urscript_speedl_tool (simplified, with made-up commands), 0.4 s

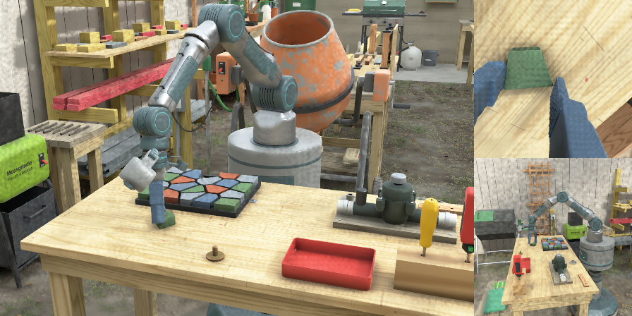R -207 591 1243, 3 98 -19, 11 -19 -98, 59. Base. Camera 625, 0 33 95, 100 1 0

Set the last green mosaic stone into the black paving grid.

speedl(in_tool([0.001, 0.005, -0.035, 0.00, 0.00, 0.00]), a=5)
rq_move(117)
set_base([0.000, 0.000, 0.000])
